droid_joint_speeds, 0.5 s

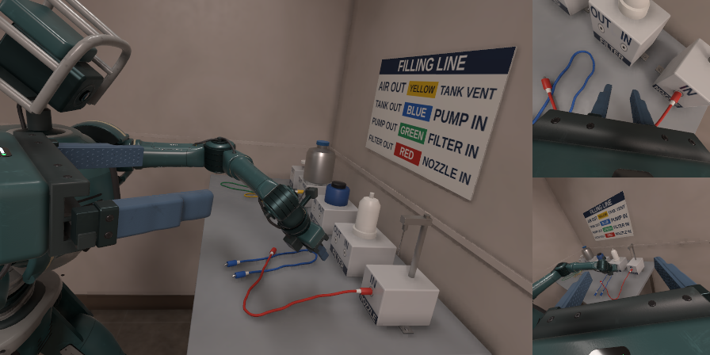R joints 21 56 61 126 -69 89 7, 300 -364 404, 80 60 -7, 59 -80 -8, 110. L joints 93 8 -97 76 -128 92 100, 610 51 100, 59 34 -73, 51 -86 0, 34. Torso joints 349. Base. Camera 349 -646 495, 16 95 -29, 99 -13 10

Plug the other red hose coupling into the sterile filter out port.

[0.00, -0.01, 0.00, 0.00, 0.00, 0.00, 0.00, 0.00, 0.03, 0.35, -0.16, 0.48, 0.18, 0.40, 0.74, 0.69, 0.002, 0.000, 0.000, 0.000]
